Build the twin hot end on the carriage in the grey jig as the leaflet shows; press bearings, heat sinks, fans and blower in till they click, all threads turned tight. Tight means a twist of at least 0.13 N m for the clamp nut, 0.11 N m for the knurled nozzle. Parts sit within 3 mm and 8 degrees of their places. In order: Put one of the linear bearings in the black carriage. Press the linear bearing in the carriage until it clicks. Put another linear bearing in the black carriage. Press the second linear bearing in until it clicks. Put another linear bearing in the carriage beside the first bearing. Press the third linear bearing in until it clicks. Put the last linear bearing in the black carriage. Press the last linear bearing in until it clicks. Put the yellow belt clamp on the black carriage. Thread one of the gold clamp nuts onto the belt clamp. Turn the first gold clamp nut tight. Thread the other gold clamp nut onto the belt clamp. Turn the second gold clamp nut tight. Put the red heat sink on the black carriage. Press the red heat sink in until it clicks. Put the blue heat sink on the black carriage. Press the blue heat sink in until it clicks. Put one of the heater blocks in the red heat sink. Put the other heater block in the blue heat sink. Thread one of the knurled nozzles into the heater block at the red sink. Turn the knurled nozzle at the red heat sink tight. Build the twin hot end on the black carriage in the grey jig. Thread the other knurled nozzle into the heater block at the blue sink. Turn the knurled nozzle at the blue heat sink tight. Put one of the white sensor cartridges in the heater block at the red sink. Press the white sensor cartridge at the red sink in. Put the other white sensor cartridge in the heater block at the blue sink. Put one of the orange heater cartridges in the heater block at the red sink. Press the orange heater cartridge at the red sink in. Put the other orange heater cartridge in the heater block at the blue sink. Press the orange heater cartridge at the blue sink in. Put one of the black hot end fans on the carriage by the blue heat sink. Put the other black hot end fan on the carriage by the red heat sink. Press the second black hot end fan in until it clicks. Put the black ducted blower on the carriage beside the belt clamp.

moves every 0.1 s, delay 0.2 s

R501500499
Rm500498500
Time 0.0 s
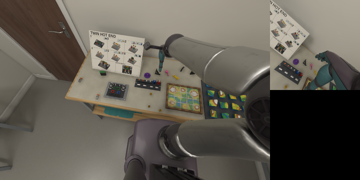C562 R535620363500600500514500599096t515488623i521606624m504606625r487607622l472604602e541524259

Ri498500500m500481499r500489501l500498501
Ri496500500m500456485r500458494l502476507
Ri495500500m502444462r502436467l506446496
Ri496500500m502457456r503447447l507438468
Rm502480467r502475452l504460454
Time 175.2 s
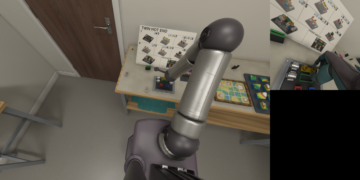C562 R564689375503600504545495589011t515528624i515565626m506543574r490540565l479539560e560556319

R501500499500487500500
hold
hold
R500499499
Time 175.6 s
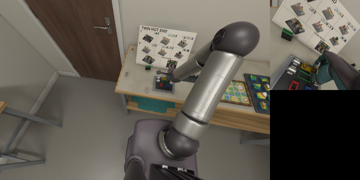C562 R564689375502600505526495596011t515528624i515565626m506543574r490540565l479539560e568557316

hold
Rt500505500i500495500
hold
Ri500494500
Rt500504500i500499500
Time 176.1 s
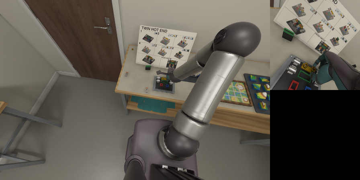C562 R564689375502600505526495597010t515529624i515565626m506543574r490540565l479539560e569557316

Rt500501500i500496499
Rt500505498i501493497m500500498r500500498l500500498
Rm500500497r500500497
Rt500506498i501492498l501500497
Rm500500497r500500497
Rm500500497r500500497l501501498
Rt501506499m500500497l500500498
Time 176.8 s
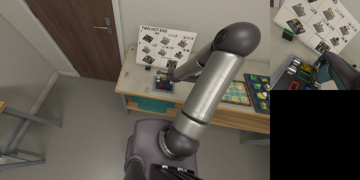C562 R564689375502600505526495597004t515533624i515561625m506544572r490540563l479539558e569557316

hold
Rm500500497r499501498l500501498
hold
hold
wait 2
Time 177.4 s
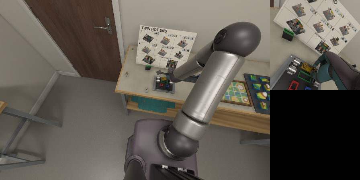C562 R564689375502600505526495597004t515533624i515561626m506544568r490541559l479540554e569557316

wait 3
Rt500502499i500498499m500500501r500500501l500500501
Rt500496500i500504500m500500502r500500502l500500502
Rt498495500i501505500m500500503r500500503
Rt494497500i505503500m500500503l501499502
Rt490501500i510499500m500500503r500499502l501499502
Rt488505500i512495500r500499502
Rt492507500i509493500m500500502l500500502
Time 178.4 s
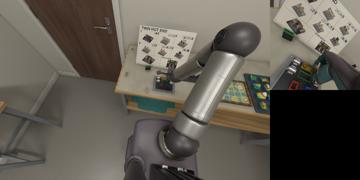C562 R564689375502600505526495597010t513529624i517565626m506544569r490541561l478540556e569557316

Rt498508500i502493500r500500502
Rt504508500i497492499
Rt507508499i495492498m500500501
Rt506504500i496495499
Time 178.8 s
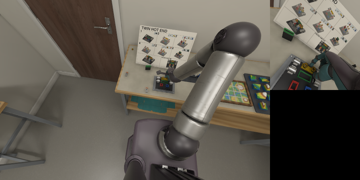C562 R564689375502600505526495597001t502535624i529559626m506544572r490540564l478540558e569557316

Rt506503500
Rt506503499i496496498r500500501
Rt508503499i496496498m500500501l501500501
Rt508503499i495497498
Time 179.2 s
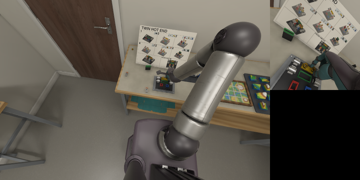C562 R564689375502600505526495597000t505538625i525557626m506544573r490540564l478540558e569557316

Rt509504498i495496498
Rt509505498i495495498
Rt508506498i496494498
Rt507506498
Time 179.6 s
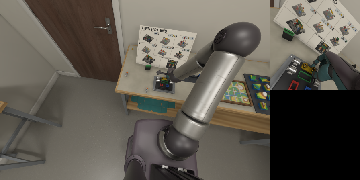C562 R564689375502600505526495597002t509535625i520560626m506544574r490540565l479540559e569557316

Rt504499500i499501500
Rt502496500i499504500
Rt501495500i499504500
Rt497496500i503503500
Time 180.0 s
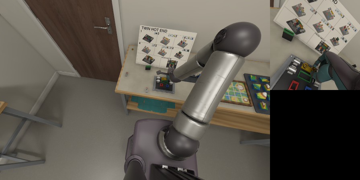C562 R564689375502600505526495597004t515533624i515561626m506544574r490540565l479540559e569557316

Rt491500500i508500500
Rt487504500i512496500
Rt488507500i511494500
Rt494507499i505493499
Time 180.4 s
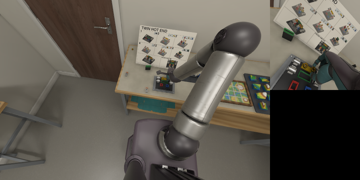C562 R564689375502600505526495597011t513529625i518565626m506544574r490540565l479540559e569557316

Rt501508499i499493498
Rt506508499i496492498
Rt507505500i496494499
Rt506504500i497496499
